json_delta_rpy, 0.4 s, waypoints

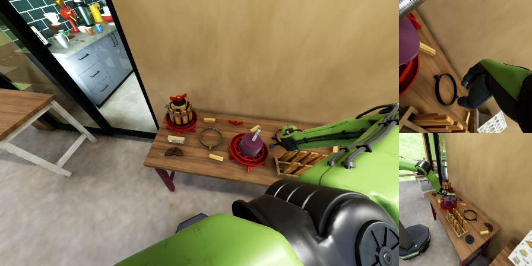R 318 -654 206, -15 -54 -83, 84 -51 19, 28, tips 15 25 125, 24 68 125, 6 68 125, -10 40 66. Base. Head -23 53. Camera 118 -30 819, 56 -24 -80, -39 -92 0

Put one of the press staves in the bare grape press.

{"arm": {"position": {"x": -59.1, "y": -15.9, "z": -34.1}, "rotation": {"roll": 3.3, "pitch": 3.3, "yaw": -3.8}, "grip": 0.30, "thumb": {"thumb_x": 0.2, "thumb_y": 0.7, "thumb_z": 0.4}, "index": {"index_x": 0.0, "index_y": 0.2, "index_z": 0.0}, "middle": {"middle_x": 0.0, "middle_y": -0.7, "middle_z": 0.1}, "ring": {"ring_x": 0.0, "ring_y": 0.0, "ring_z": 0.1}}, "head": {"pan": 0.1, "tilt": 0.0}}
